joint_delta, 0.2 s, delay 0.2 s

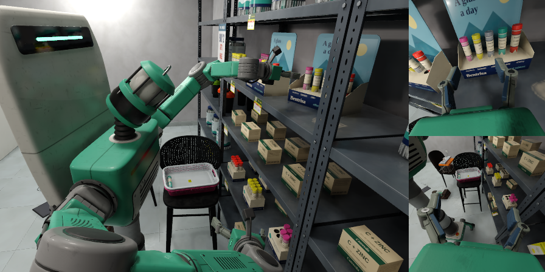R joints 139 46 24 116 24 -50 76, 416 -169 1233, -13 93 -35, 97 4 -25, 116. L joints 137 35 74 95 47 94 81, 616 326 1581, 81 56 -16, 57 -82 0, 69. Torso joints 467. Base. Camera 365 -705 1742, -8 91 -40, 100 9 1

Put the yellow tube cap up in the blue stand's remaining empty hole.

R499499501499501500500500 L536484522549542570518500 B500500500
